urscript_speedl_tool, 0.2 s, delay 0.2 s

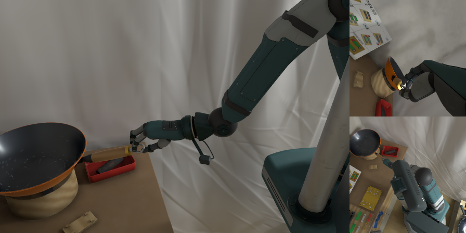R -91 459 584, -60 77 24, -80 -58 -15, 13, tips 15 33 124, 24 61 125, 7 62 125. Base. Camera 1468, 0 52 85, 100 -1 0

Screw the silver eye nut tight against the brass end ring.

speedl(in_tool([-0.010, -0.002, 0.001, 0.05, 1.15, 1.73]), a=5)
rq_move(255)
set_thumb([0.002, 0.010, -0.004])
set_index([0.000, -0.008, -0.002])
set_middle([0.000, -0.008, -0.002])
set_base([0.000, 0.000, 0.00])
